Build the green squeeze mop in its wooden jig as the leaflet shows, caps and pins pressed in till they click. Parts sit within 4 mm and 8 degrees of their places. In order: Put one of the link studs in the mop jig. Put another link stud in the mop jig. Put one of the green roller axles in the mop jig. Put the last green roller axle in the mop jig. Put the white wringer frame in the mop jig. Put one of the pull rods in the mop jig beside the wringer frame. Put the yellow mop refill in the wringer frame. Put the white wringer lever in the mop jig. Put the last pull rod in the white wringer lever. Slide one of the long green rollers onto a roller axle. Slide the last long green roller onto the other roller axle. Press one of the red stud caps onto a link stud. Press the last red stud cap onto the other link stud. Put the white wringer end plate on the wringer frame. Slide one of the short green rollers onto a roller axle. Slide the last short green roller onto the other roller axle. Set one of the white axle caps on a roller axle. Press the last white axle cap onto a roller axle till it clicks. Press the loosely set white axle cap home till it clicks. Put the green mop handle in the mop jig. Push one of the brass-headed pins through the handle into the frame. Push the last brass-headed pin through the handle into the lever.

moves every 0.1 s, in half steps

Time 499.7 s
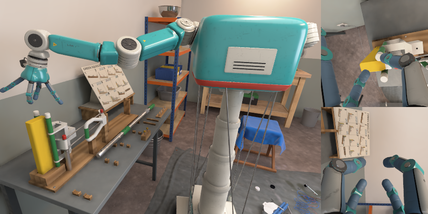C522 R571538550401502512507429570042t500472623i528500623m500528623r472500623e693516545 L387563407475596492476502597029t500521623i594500611m500479623r408500612e469521427

hold
hold
hold
hold
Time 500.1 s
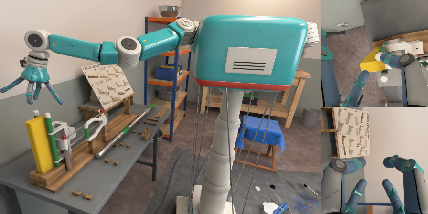C522 R571538550401502512507429570042t500472623i528500623m500528623r472500623e693516545 L387563407475596492476502597030t500522623i594500611m500478623r408500612e469521427

hold
hold
hold
hold
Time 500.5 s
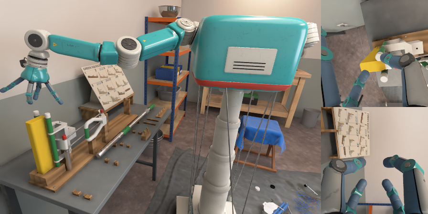C522 R571538550401502512507429570042t500472623i528500623m500528623r472500623e693516545 L387563407475596492476502597030t500522623i594500611m500478623r408500612e469521427

hold
hold
hold
L496502497
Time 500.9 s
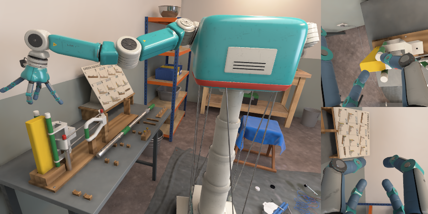C522 R571538550401502512507429570042t500472623i528500623m500528623r472500623e693516545 L387563407475596492476502597030t500522623i594500611m500478623r408500612e469521427

L496504497
L498504498
L499504496
L499506496
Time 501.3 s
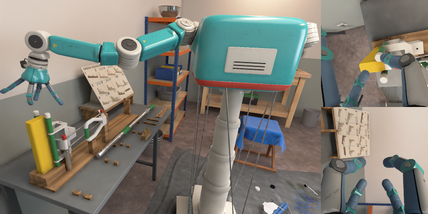C522 R571538550401502512507429570042t500472623i528500623m500528623r472500623e693516545 L387564407475596492476502597030t500522623i594500611m500478623r408500612e469521427

L496506497i502500498
L496506497
L496504497
L499504496
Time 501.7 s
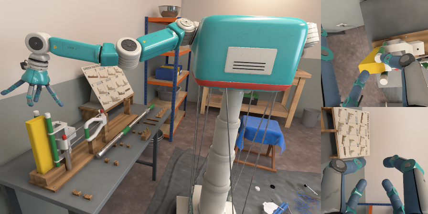C522 R571538550401502512507429570042t500472623i528500623m500528623r472500623e693516545 L387565407475596492476502597030t500522623i593500611m500478623r408500612e469522428

L499506496i502500498
L496506497
L496506497
L496504497i502500498
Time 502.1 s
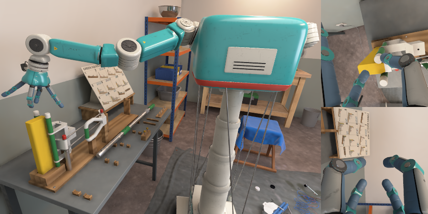C522 R571538550401502512507429570042t500472623i528500623m500528623r472500623e693516545 L387567407475597492476502597030t500522623i592500612m500478623r408500612e469522428

L499504496i504500496
L499504496
L496504497
L496502497
